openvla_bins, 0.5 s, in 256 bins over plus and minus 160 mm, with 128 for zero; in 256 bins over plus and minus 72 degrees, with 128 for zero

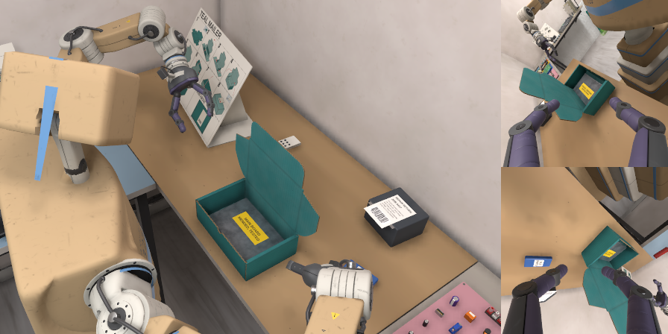R 123 227 1009, -16 13 98, -88 -47 -8, 52, tips 0 -35 146, 0 34 147. L -145 -125 1276, 33 92 -22, -81 40 44, 77, tips 0 47 146, 0 -47 147. Base. Camera 1019, 3 -73 -68

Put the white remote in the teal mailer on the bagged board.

127 128 127 128 128 128 105 128 128 128 128 128 128 127 128 127 128 128 128 156 128 128 128 128 128 128 155 130 121
